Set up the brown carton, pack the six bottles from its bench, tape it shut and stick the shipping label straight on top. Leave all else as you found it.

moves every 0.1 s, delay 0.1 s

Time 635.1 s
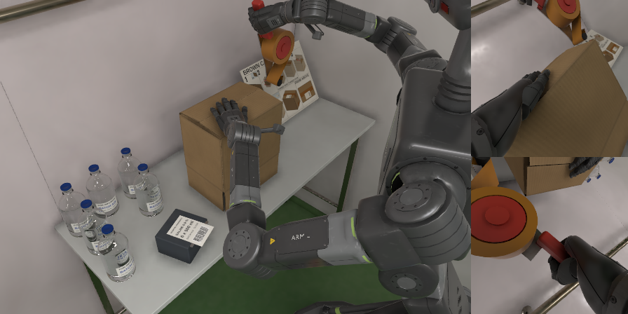C540 R515604548463498593423556470000t497546618i520536586m506536571r491531568l481530577e619616529 L496673486490588546521547414032t556396574i528355595m504342595r483355597l460377585e506658366

L497502489i499504505m501502504r499500501 B501493498
L497502489m500503505l500501502 B501493498
L498502489m500502503 B501493498
L498502489i499505505r500501500l500500501 B501493498
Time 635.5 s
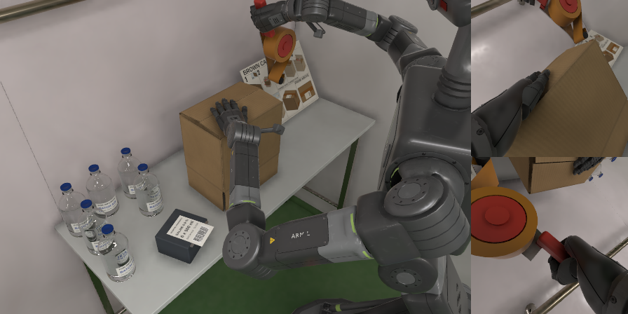C540 R517604552463498593422556470000t497546618i520536586m506536571r491531568l481530577e620616531 L496673486490588546520547414031t556396574i527355596m504346601r482355597l460377586e506658366

L497502489498499500500 B501493498
L497502489i499505505l500501501 B501493498
L497502488i499504505r500499498l500498498 B501492498
L498503490i498505505l500498498 B500502501
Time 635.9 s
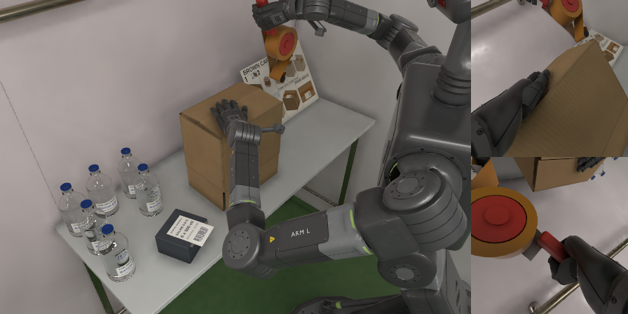C540 R518604555464498593422556471000t497546618i520536586m506536571r491531568l481530577e622616534 L496673486489588545520547414030t556396574i527357597m504346602r482356599l460378586e506659367

Li498504505r500498497l500500499
Ll500500499
Ri500500503m499500501r500502501l502501503 Lr500498496
Ri500500505m499500502r499503502l502501505 Lr499498496l500498498
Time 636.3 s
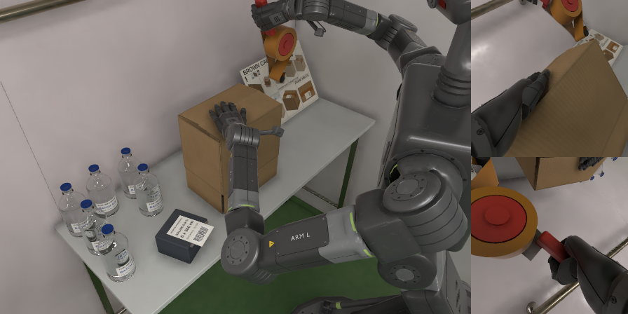C540 R517603552463498593422556471000t498546618i520536588m506536572r491531569l481531578e621616533 L495673483489588545520547414030t556396574i527357597m504346602r483356599l460378587e505659364

Ri500499504m498499503r499504502l502501505 Li499503504r499498495
Ri499496500m498498503r498504500 L501502500
Ri499493495m497497503r499503498l502499497 Li500505505r500500498l499499498
Ri498493491m498496503r499502496l503497492 Li501507507r500500501
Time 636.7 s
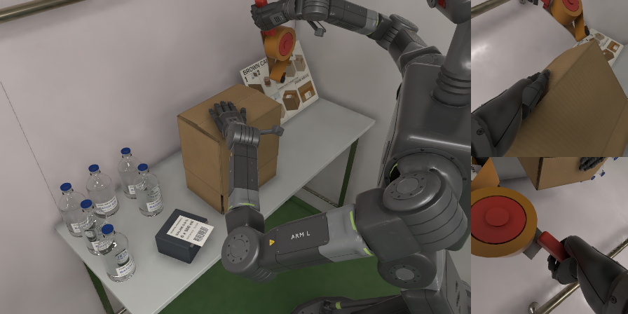C540 R518604554464498593422556470000t498546618i520538594m505537573r490533571l481532583e621616533 L495673484489589545521546414030t556396574i525356597m504346602r482355595l460377585e505659364

Li501506506r500502504
Li501504503r500501502l500499499
Ri500499497m501499499r501499499l502499498
Ri501498496r502499499
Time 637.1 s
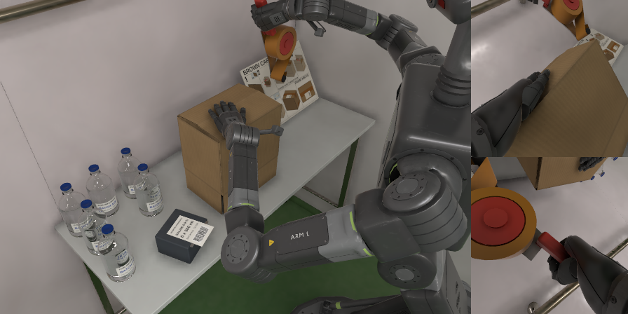C540 R517604554463498593422556470000t497546618i520536590m506536573r490532570l481531580e621616533 L495673484489589545521546414030t556396574i527357596m504346602r482356598l460377586e505659365

Ri501497495m501498499l503499497 Li500505505l500499498
Ri500495494r501500497l503498496 Lt499500500i500504505
Ri499493494m499497499r499501496l503498495
Ri498493495m498496499r498502495l503498494 Li500505505l500499499
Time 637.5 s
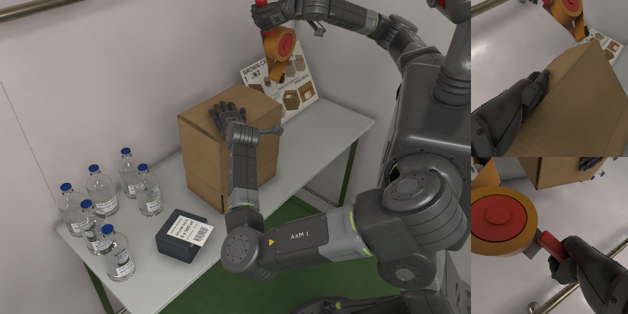C540 R517604554463498593422556471000t499546618i520536588m506537572r492531570l482531579e621616533 L495673484489589545521546414030t555396574i527357597m504346602r482356598l460378586e505659365

Li500504505
R502497498 Lt501500500
R503496497i499500500m500499500r500501501l502501501 Ll499498497
Rl501501501
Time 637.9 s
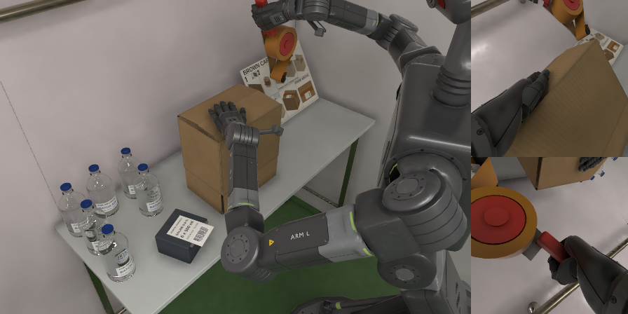C540 R518603553463498593422556471000t498545618i520536589m506536572r491532569l481531579e621616533 L495673484489589545521546414030t556396574i527356596m504346602r482356598l460376585e505659364

R502498498i500499499m499499500r500502501l501500501
Ri500496496r499502499l501499499
Ri501494494m498497500r499502497l502498497 Ll500499498
Ri500493493r499502496l504497494
L501502499 B500501500
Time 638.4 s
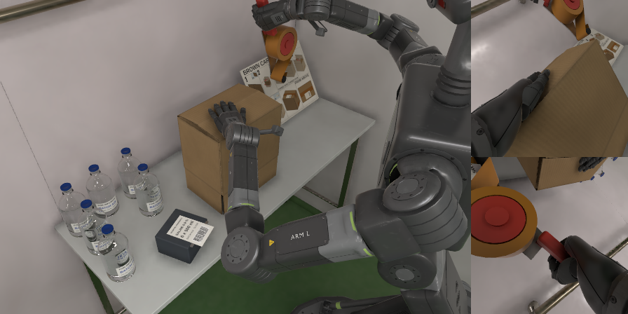C540 R518603553463498593422556471000t498546618i521537589m506537573r491532570l481531580e622616533 L495673484489589545521546414030t556396574i527356597m504346602r482356598l460377585e505659364

Ri498498498m500498499r500500499l503500498 L502502502l500500499 B499503501
Ri497497498l503500498 L503502505499501500500i501505505 B498506502
Rm500497499l503500497 L505502509 B498509503
Ri497495496r500501497l503499496 L506502511i501504504 B497512503
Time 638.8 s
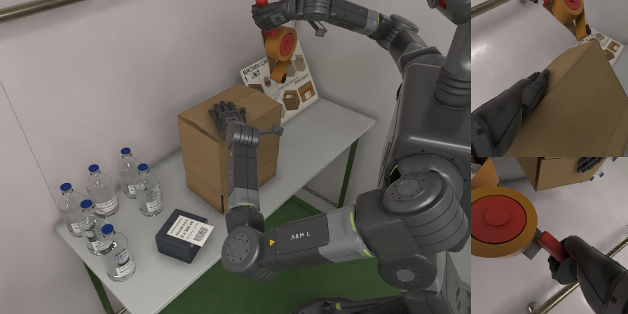C540 R518604552463498593422556470000t498546618i519537590m506537573r491532570l482531580e621616531 L495673484489589545521546414030t556396574i527357597m504346602r482356598l460378587e506658364

Ri499493494m499496499l503498495 L506502513499501500500 B497513504
Ri500493493r500502496l502497495 L507502515 B497514504
L507502516499501500500l500498497 B497514505
L506502516i500503504l499498496 B497514505
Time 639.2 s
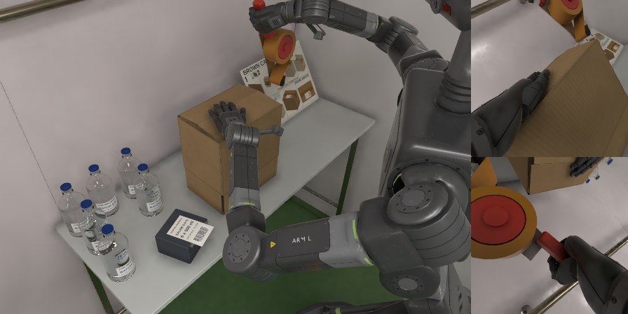C540 R515603545462498593423556469000t498545618i519535589m506536572r491532569l481530579e618616525 L495673484489589545521546414030t556396574i527357597m504346602r482356598l460378587e507657364

L506502514499501500500l499498496 B497513504
L505502512l499498495 B497511503
L504502509499501500500i500503503l499497494 B498509503
L504501506i500503503l499497494 B499507502
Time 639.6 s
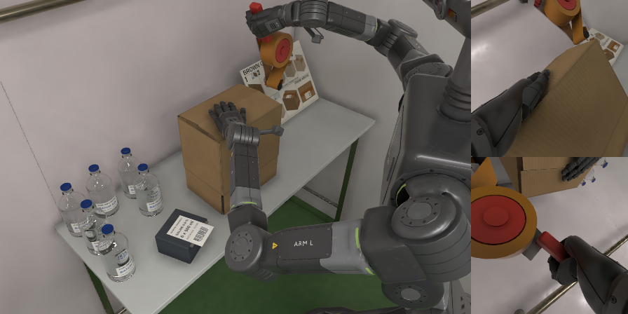C540 R512603538461498592423556468000t498545618i520535589m506536572r491532569l481530579e616616521 L495673484489589545521546414030t556396574i527356597m504346602r482356598l460377586e508656364

L502501502
Li500504505l500498498
Lm500499499
Li500505505
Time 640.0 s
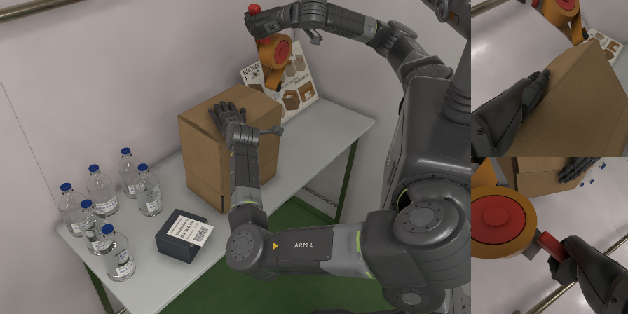C540 R512603537461498592423556468000t498545618i520535589m506536572r491532569l481530579e616616520 L495673484489589545521546414030t556396574i527356596m504346602r482355597l460375583e508656364

L501502498m500501500l500501501
Li501504504m500500499
Li501505505m500501500l500502502
hold
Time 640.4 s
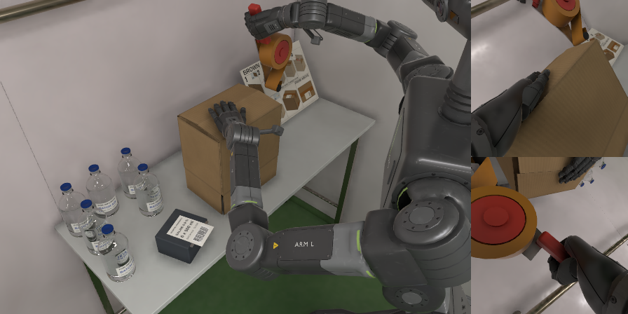C540 R512603537461498592423556468000t498545618i520535589m506536572r491532569l481530579e615616520 L495673484489589545521546414030t556396574i526356596m504346601r482355598l460376584e508656364

hold
Rt500508498i500497490m500502493r499501493l502500494 L501499499500500500500t499500501i501505506
Ri499496489m499501492r499501492l503498491 Li501506506
Ri499496492 Li501505506
hold
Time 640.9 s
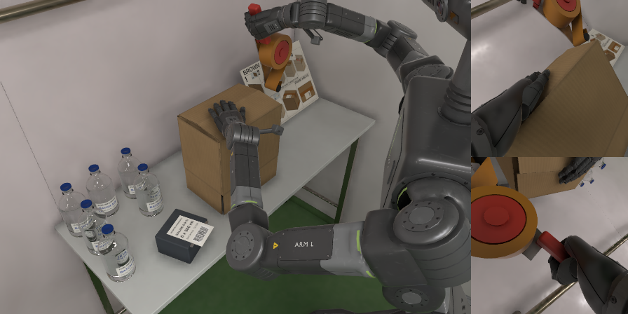C540 R512603537461498592423556468000t496544619i520536584m506536572r491532568l481530577e616616520 L495672485489588546521547414029t555396575i527358598m504347601r482355598l460377585e508656364

Ri499495496
Li501504504
Ri499495496 L501501498t500500499
hold
Li500503504
Lt501500500
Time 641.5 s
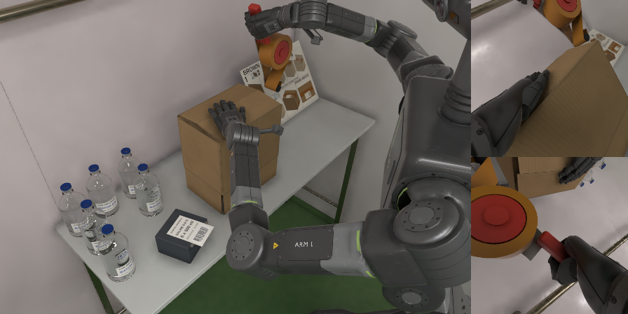C540 R512603537461498592423556468000t496544619i520536585m506536572r491532568l481530577e616616520 L495672485489588546521547414029t555396574i527357598m504347601r482355598l460377585e508656364

Li500503504
Li500503503
Li500504504
L501503497
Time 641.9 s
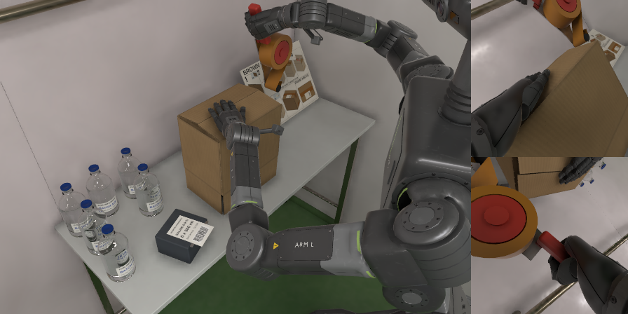C540 R512603537461498592423556468000t496544619i520536585m506536572r491532568l481530577e616616520 L495672485489588546521547414030t556396574i527356597m504347601r482355598l460377585e508656364

R503498499499500500500 L501507496497500500500
R507498500498500501500 L501512494496501499500
R514499503496501504500 L501517492494501499500i500505505
R520501507493501507500 L501520491494501499500m500499500
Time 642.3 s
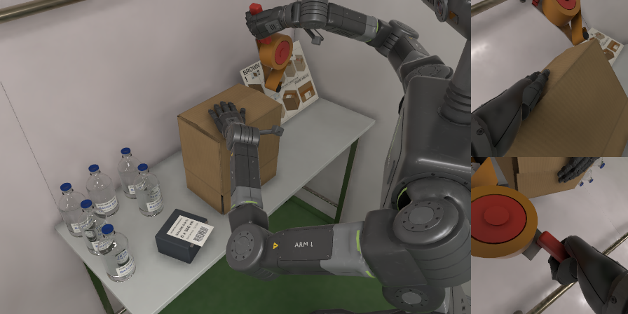C540 R513604538461499592422553467000t496544619i520536585m506536572r491532568l481530577e620614519 L495674484490589544521545413029t556395573i527356596m504346601r482355597l460377585e508656364

R528504513490501511500 L500520492494500499500
R532510520488501514500 L499521493t500501502i500506506m500502503
R529518526486501515500 L498520494495500500500i501506506m500504504
R524525531485501515500 L497520495t501502503m500504505r501503504l501502502
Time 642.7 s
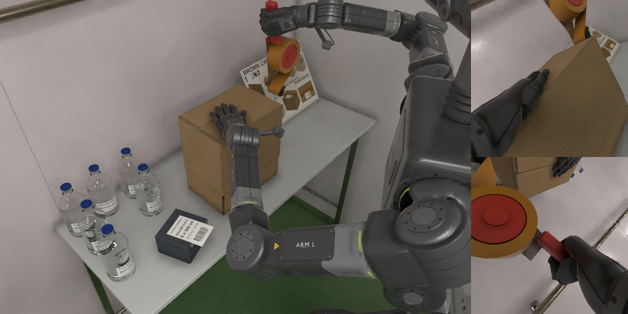C540 R526607544462506592413533463000t496544619i520535585m506536571r491531568l481530577e641604513 L496675483490590542521543412031t555395573i527355594m504344599r482353595l460376584e508656364

R517529533486500514500 Li501506507
R511529531488500512500 Lt501503503m500505506r501504505l501502502
R505524523491499508500 Lt502503503i500506507r501504505l500502502
R502515514494499505500 Lt501502503i500507508l500502503
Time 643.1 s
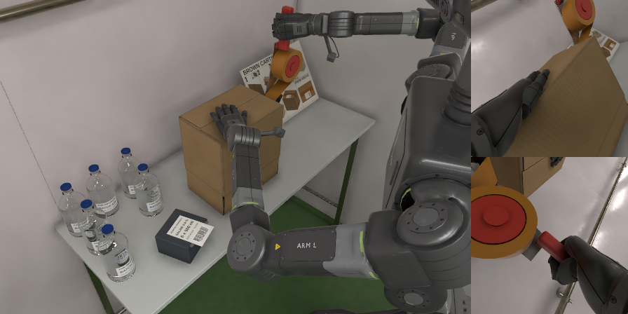C540 R533619557461515591409508459000t496544619i520535585m506536571r491532568l481530577e649602509 L496675483490590542521543412031t555396574i528355595m505345600r483354596l461377584e507656364

R500506506497500502500 Lt500502503r500504505
Lt500502503i499507508m499505505
R497500499 Lm499505506r500505505l500501502
Lm499505506
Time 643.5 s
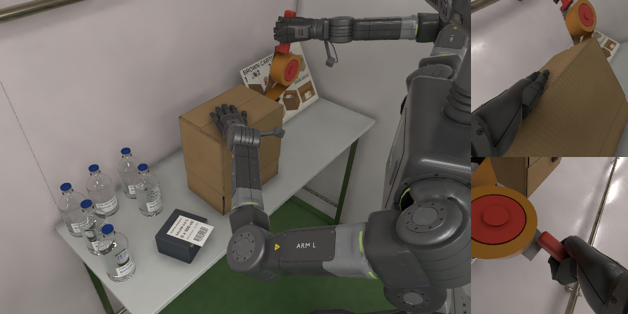C540 R534622560460516590409503459000t496544619i520535585m506536571r491531568l481530577e649603509 L496675483490590543520544413030t555396574i527356596m505345600r483354596l460377585e507656363

R496500498 L497521495494500499500i499507508m499506506l500500501
R494499495499500500500 Lt500502503m499505505
R489498490499499500500 Lm499506506
R483498485 Li499508508
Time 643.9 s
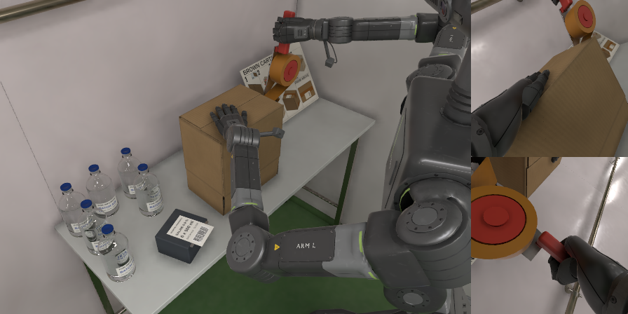C540 R533622559459516590409503458000t496544619i520535585m506536571r491531568l481530577e648603509 L496675483490590543520544413030t555396575i527356597m505346601r482355597l460377586e507656363

R481498482498499500500 Lt500501502r500505505
R483498485496499501500 Li499507507
R487498491495499504500 Lm499506507l499500500
R490500496492499506500 Lt501502502r500505506
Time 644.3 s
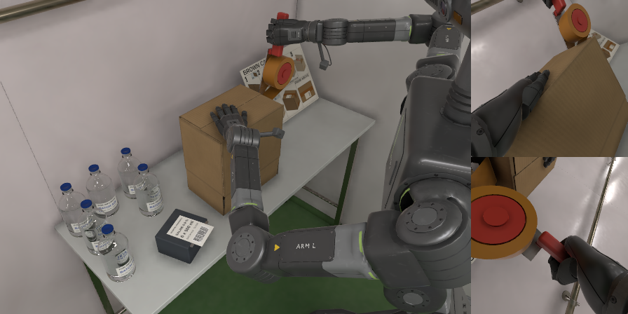C540 R527621553458518589410501457000t496543619i519534584m506536572r491532568l481530577e644605512 L496675483490590543520545413030t555396575i527356597m504346601r482355597l460377586e507656363

R492500497490499508500t505515496i499497496 Lm499506507l500500499
R492499497490499508500i500498495 Lt501502502l500501500
R492498496491500507500i500498495 Lt502502502l500500499
R492498495491500506500t505516495i500498495 Lt503502502l500500499
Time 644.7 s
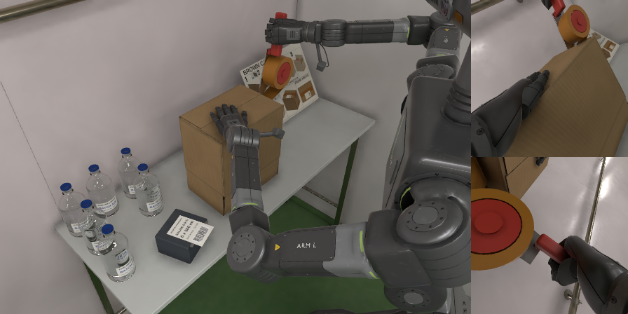C540 R526622554456520588410494456000t496542619i519533581m505535572r490532568l481531577e644606512 L496675483490589544520545413030t554396575i526357597m504346602r482355597l460378586e507656363

R493497494 Li500507507l500500498
Ri500499496 Lt502502502m500506507l500499497
Lr501505505l500498496
R493496494 Lm500506506l500498495
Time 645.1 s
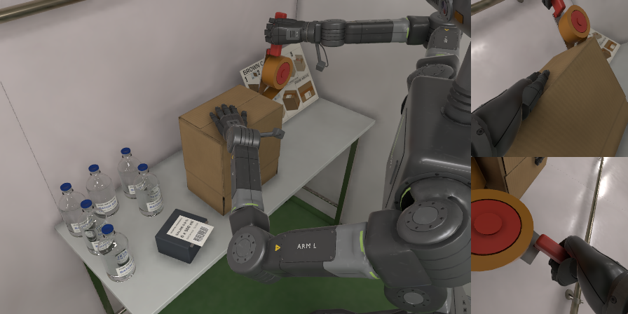C540 R526622554456520587410493456000t497543618i519533579m505535572r490532568l481531577e644606512 L496675483490589544520545413030t554396575i526357597m504346602r482355597l460378586e507656363

R493493494 Lt501501502m500505506l500497494
R493489494492501506500 Lm500505505r502505506l500498497
R494483494 Lt502502502r502505506l500501502
R494480495 Lm501507507l500502503
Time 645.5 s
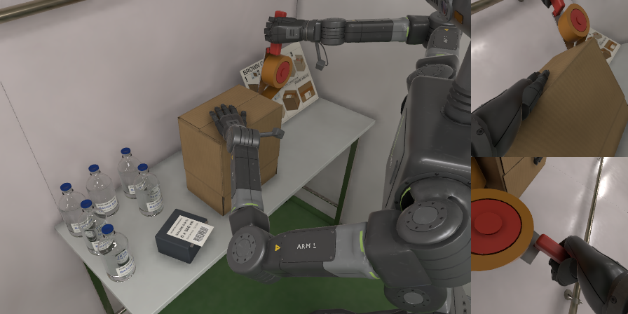C540 R525620554456520587410493456000t497543618i519533579m505535572r490532568l481531577e644605512 L496675482490589544521545413030t555396575i525357597m503346602r481355597l460374581e507656363

R493478495491500506500 Lt502502501i501507507m501506506l500502503
R493477496 Lt503502501i501507507m501507507
R493479496491501507500 Lt502501501m501506505r502505505
R494481496492501506500 Lt503502501m501505504r502505505
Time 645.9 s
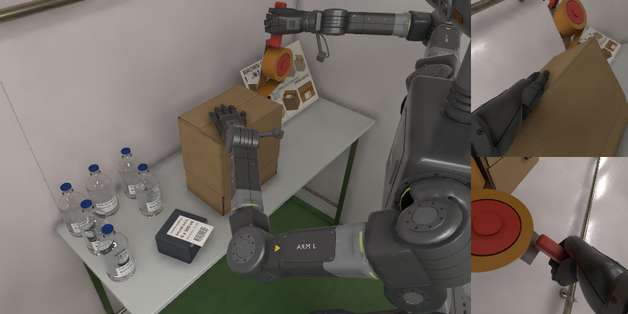C540 R525612554455521587411492456000t496543618i519533579m505535572r490532568l481531577e644604512 L496675482490589544521545413029t555396575i527357597m504347602r482355598l460377585e507657363

R495485494495501504500 Li501506507m501506505
R497487493498501501500 Lm501504502
R498490494500501498500 Lt501501501r502505505
R500487497502501497500i500498495e500501500 Lt501501501i500506506m500502500
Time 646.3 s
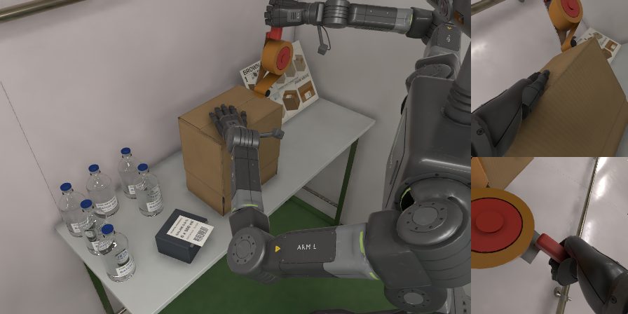C540 R525607552455520587411495455000t497544618i519533579m505535571r490532568l481531577e644604512 L496675482490589544521545413030t555396574i527357597m505346602r483355597l460377585e507657362

R501487499502501497500i500497493e501502500 Li500505506m500502500
R501488500500501499500 Li500506506m500500499
Ri499497495 Li500507507m500503504r501506507
Lt501502502i499508508m499503505
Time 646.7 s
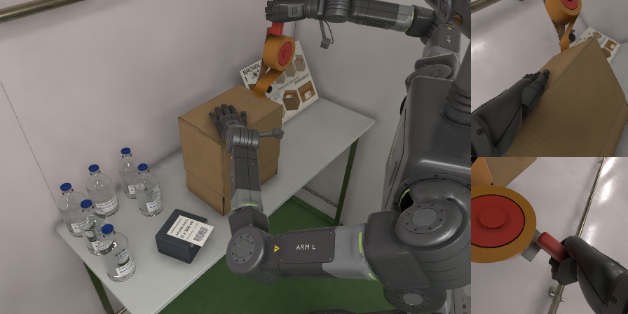C540 R526602551457518588410500456000t497546618i520535578m506536571r491532568l481531577e643604512 L496675482490590543521544413030t555396574i527356596m505346599r483354596l460376584e507656363

R497500500 Li499507507l501501501
Lm499504505
Lt502502502i499507507m499502502
L499521497t500501502m499502503r501507507
R497500501 Lt499501502i499507508l500501501
R496500502 Lt498500502
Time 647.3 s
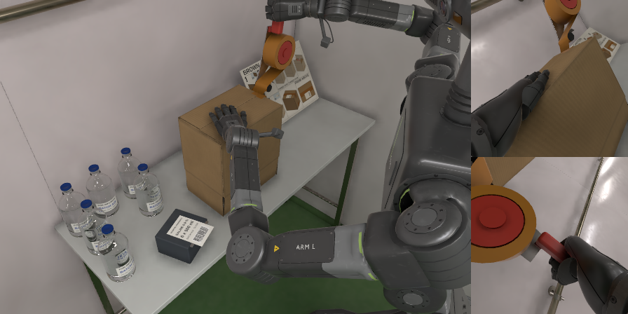C540 R526602551457518588410499456000t497546618i520535578m506536571r491532568l481531577e643604512 L496675482490590544520545413030t554396574i527356596m504346600r483355597l460377585e507656363

R495501502 Lm500505505r501507508
Lt497500502
R497500500500500499500 Lt496500502i500507507m500505506
hold
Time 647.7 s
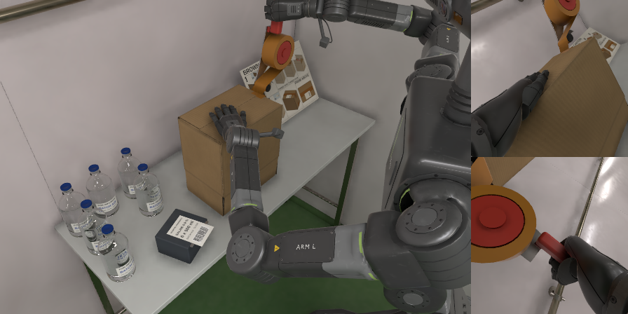C540 R525603552457518588410499456000t497546618i520535578m506536571r491532568l481531577e642604513 L496675482490589544520545413029t553395574i526356596m504346601r482355597l460377585e507656363

Lt496500502m501505506
R497500497 Li501508508r502506507
R494500493501500499500
R491501489502500499500 Lr502507507
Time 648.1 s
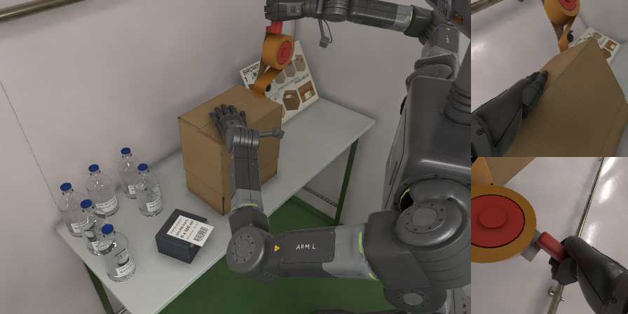C540 R525602551457518589410500456000t497546618i520535578m506536571r491532568l481531577e642605513 L496675482490589544520545413029t551395574i526356596m503346601r482355597l460377585e507656363

R488503487503500498500 Lm502506506r503508508l501501501
R487506487503500497500
R487507488503500496500 Lm502506506r503507507l500501502
R486504486503500496500 Lm502506507
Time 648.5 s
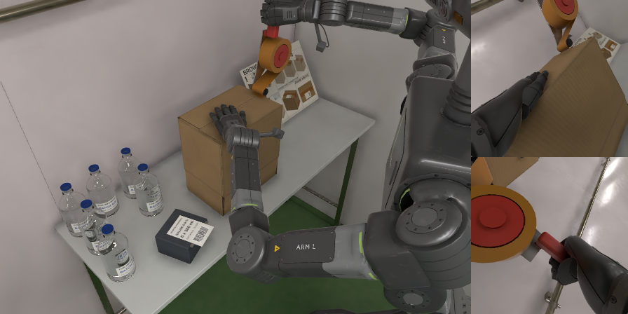C540 R521604546457514589410504456000t497546618i520535578m506536571r491532568l481531577e638607515 L496675482490589544520545413029t551395575i526357597m504346601r482355597l461377585e508656363

R483503484503500496500
R481502483504500495500 Li501508508l500500501
R480502483504500495500 Lt498500501
R480502483505500495500
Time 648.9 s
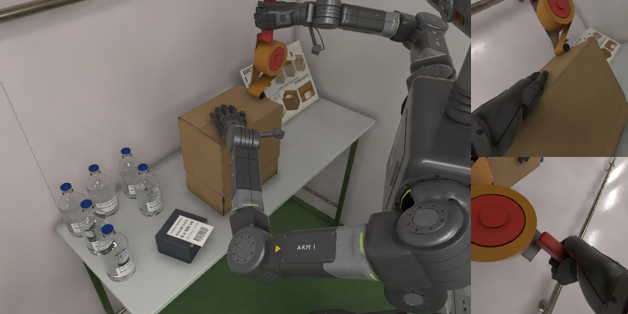C540 R515603540458512590410510457000t497546618i520535578m506536571r491532568l481531576e629610518 L496675482490589544520545413029t551395575i526357597m504346601r482355597l460377586e508656363

R481502484505500495500 Li502508508m502506507
R482503485504500495500 L497515498
R484503486504500496500 L495505500493499498500
R486503488504500497500 L494494501l500500499e490482507
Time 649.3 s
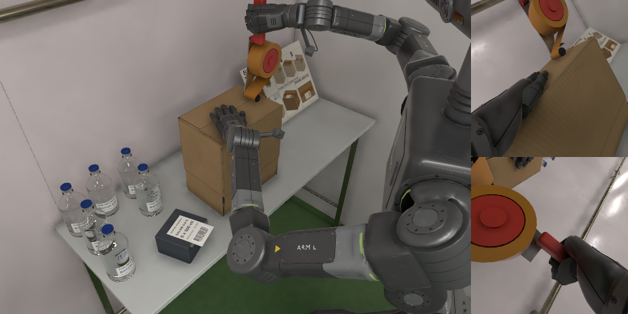C540 R509602533458510590411517457000t497546618i520535578m506536571r491532568l481531576e619614520 L495674482489590543521544413028t551395575i527357597m505346602r483356598l461378586e507656364

R487504489503500497500 L493482501t502501500i500507507m501506506e484472505
R488504488503500497500 L496478491496502499500t505501499m500506506l499498497e484476496
R489504487504500496500 L502481477498505500500t505501499i499499499m499499498r499498498e485487482
R489504486504500496500 L508490464499508500500i499494494m498495494r498495495l499498497
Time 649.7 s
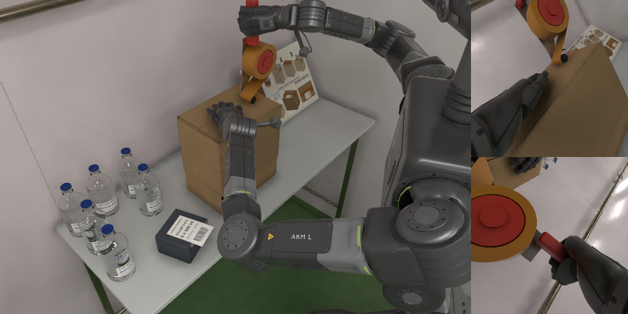C540 R504601530458509591412521458000t497546618i520535578m506536571r491532568l481531576e611616520 L494668481491592539520540411022t553396575i528364604m506353609r485362604l461379588e501648361

R489504486504501497500 L512497457499511499500t502500500i499493493m499494493r498494494
R488505487504501497500 L513502458500511499500m499496496
R488505487504500497500e485501499 L512506461500510499500e497507463
R489505488504500496500 L508514472500508500500e502510473
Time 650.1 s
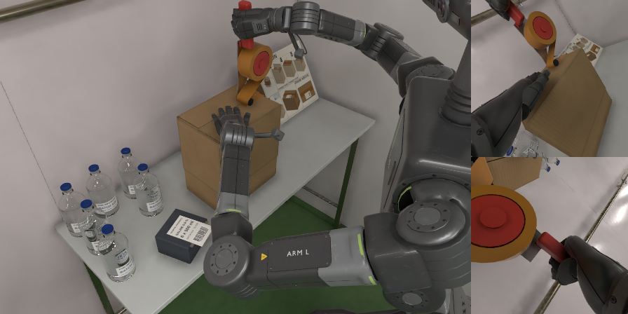C540 R500601524459506591412526459000t497546618i520535578m506536571r491532568l481531577e603617520 L498667464496592539508539408030t556396575i527357597m505347602r482355598l460380588e498649345

R489505488504500496500 L504522483
R487506487504500497500 L502528492
R485506484504500497500 L501526495
R482508480505500496500 L500523496
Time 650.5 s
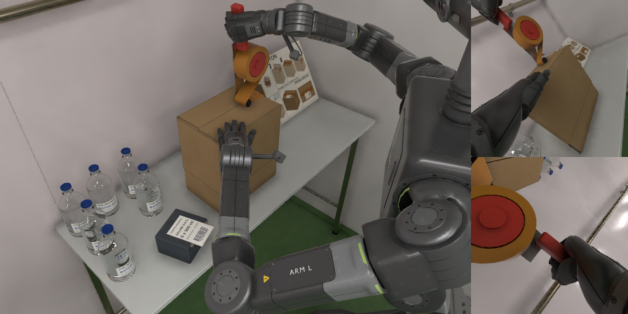C540 R495601520459504591414531460000t497545618i520535578m506536571r491532568l481531577e595617519 L500674458497591541502541409032t556396575i527355594m504344599r482353596l460378586e500654339

R478509477506500494500 L500520496i500503504l500500499
R474511475506500494500 L499518497m501504505r500504505l500501501
R471512474506500494500 L499516498494500497500m501505506r500505506l500501501
R471513474506500494500 Li500506508r501506507
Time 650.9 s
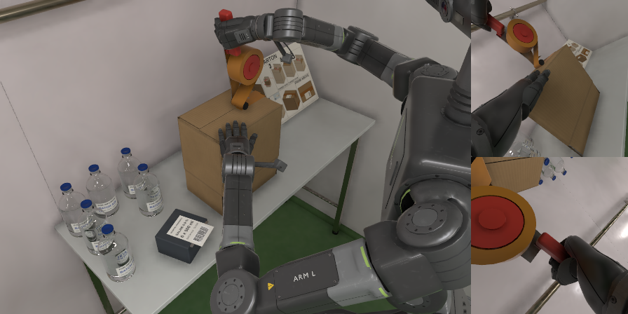C540 R487601510459500591417541463000t497545618i520534577m505535571r491532568l481531577e581618515 L500676458496590544501545410034t556396575i527352591m504342596r482351593l460375583e501656338

R472514474507500494500 L498515498i501507509m501506508l500502502
R473514474506500495500 Li501508510m501507508r500506507l500502502
R473514474505500496500i500498494 Li500509510m501508509r500507508l500503502
R472514473505500496500 Li500509510m501509510r500508508l499502501
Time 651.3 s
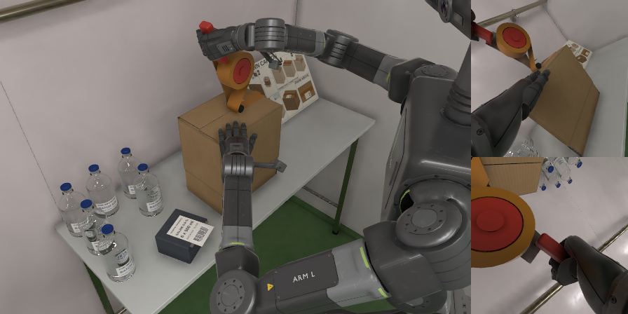C540 R477602499458494591422554468000t497545618i520534577m505535571r490532568l480531577e566617508 L500676458497589545501545411033t556396575i527353592m504343597r482352594l460375583e501656338

R472513474505500497500i500499493 Li500510510r500508509l499502500
R473513474504500497500 L498517498r500507508l499500499
R474512475504500497500 Lm501509510l499500497
R474513475504500497500 Li500511512r500508509l499502501
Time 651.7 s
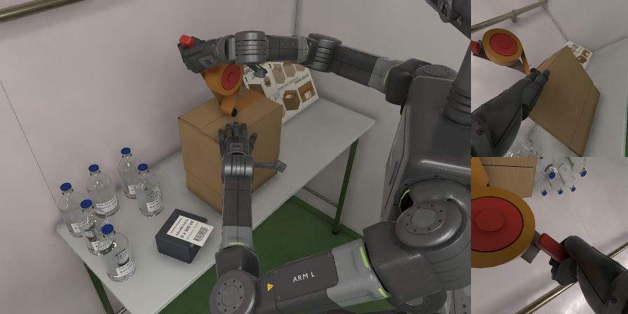C540 R467605489458490590428564473000t497545618i520534575m505535571r490532568l480531577e554615499 L501676458497589545501545411032t556396575i527354593m505344598r483353594l460375582e501656338

R475513475504500498500 Lm500510511l500504503
R476514476504500498500e479498478 Li499512513m500511512r499509510l500501502
R476515477504500498500 Lr499510510
R476516477503500498500 Li499510511m500512512r499510511l500501502
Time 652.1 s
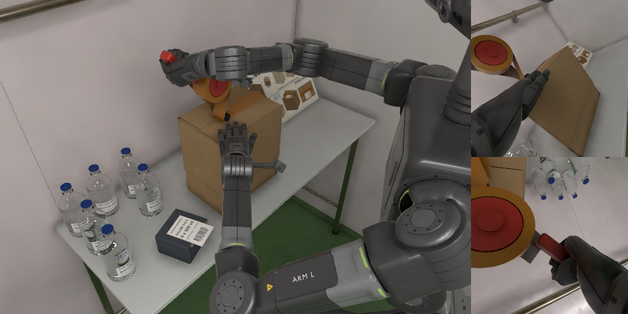C540 R457608479457484589433572480000t497545618i520534575m505535571r490532568l481531577e544613489 L501676458498589546501546411032t556396575i527354593m505344599r483353595l460376582e501656338

R476515476503500498500 Li499511512m500512513r499510511
R477515477503500498500 Li499511512m500512513r499510511
R478515479502499498500 Li499512513m500513513r499511511l500501502
R480515481501499499500
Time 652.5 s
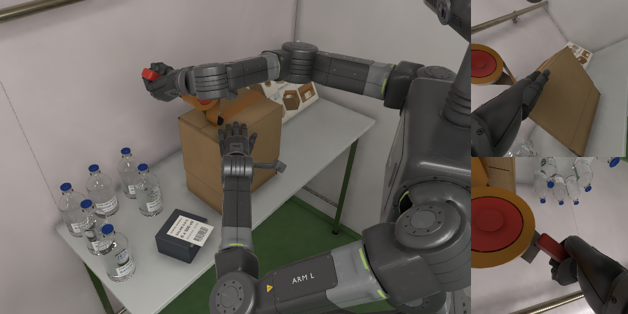C540 R448611469456480587439579487000t497545618i520534575m505535571r490532568l481531577e536612478 L501676458497589546501546411031t556396575i527355595m505345600r483354596l460377584e501656338

R482515483501500500500 Li498513513m499513513
R484515484500500500500 Li498512512
R484515485500500500500 Lr499510510l501502502
R485513487499499500500
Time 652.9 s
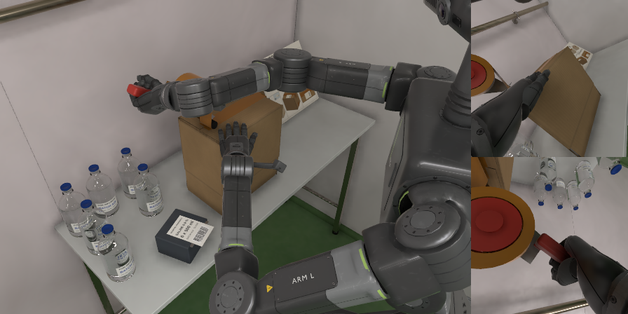C540 R442614462454477586444583492000t497544618i520534575m505535571r490532568l481531577e533613470 L501675458497589546501547411030t556396575i527356596m504346601r482355597l459377585e501656338

R488512490498499502500 Lm500513512
R492509494497500503500 Ll501502502
Li499512512
Lm500513512
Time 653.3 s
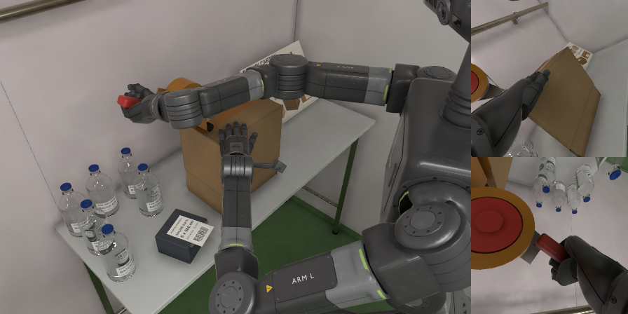C540 R437617457453475585448585496000t497544618i520534575m505535571r490532568l481531577e530613463 L501675458497588547501547412030t556396575i527356596m504347602r482355598l460378586e500656338

Ll501501502
Li498512511m500512512
R497507500496500504500
R495508498 Lr499509509l500500501
R491509493497500503500e497500490 Li498512511
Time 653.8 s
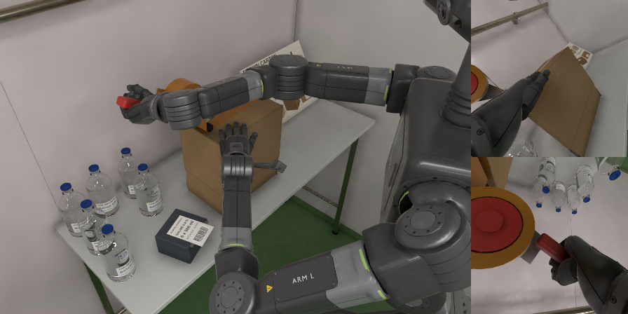C540 R437617457453475585448586496000t497544618i520534575m505535571r490532568l481531577e530613462 L501675458497588547501547412030t556396575i527356596m505347602r482356598l460378586e501656338

R488510490498500502500e496497484 Ll501500500
R486511488499500502500e496496481 Lm499513512r499509509l501500500
R486511488499500502500 Li498513512
R487513489499500501500 Ll500499499
